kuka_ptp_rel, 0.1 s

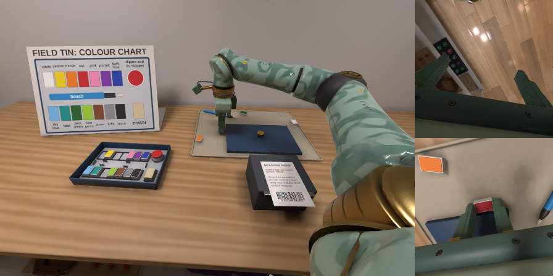R joints 117 73 -94 91 -126 115 -62, 540 -467 28, 1 -1 -100, 68 -73 1, 29. L joints 149 82 -102 144 163 -128 110, 338 308 105, -2 0 -100, 0 100 0, 110. Torso joints 145. Base. Head -46 37. Camera 222 -63 367, 55 -57 -61, -72 -69 0

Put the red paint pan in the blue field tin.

R: PTP_REL {A1 0.83, A2 -0.85, A3 0.14, A4 -0.06, A5 -0.32, A6 1.34, A7 0.08}
R: GRIP(0.0)
